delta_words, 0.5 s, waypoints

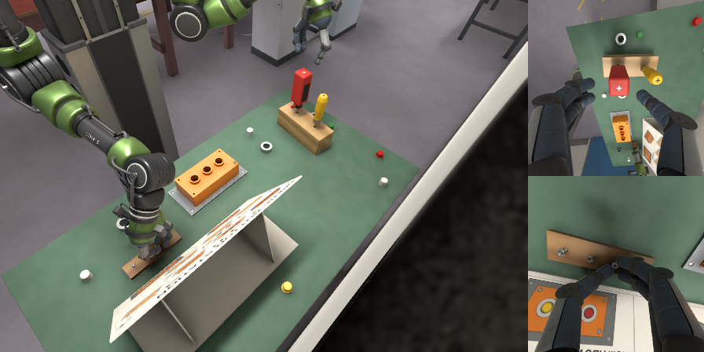R -219 724 327, 2 100 6, 36 -7 93, 4, tips 0 -11 144, 12 9 146, -12 9 145. L 157 474 811, 0 100 0, 55 0 -84, 58, tips 0 38 145, 12 -37 147, -12 -37 147. Base. Camera 1604, 5 79 61, 100 -6 0

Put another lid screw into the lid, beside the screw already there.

R right 23 up 46 away 54 ccw 10 close 2t500501500i500498499m500500500 L open 1t500500500i500500500m500500500
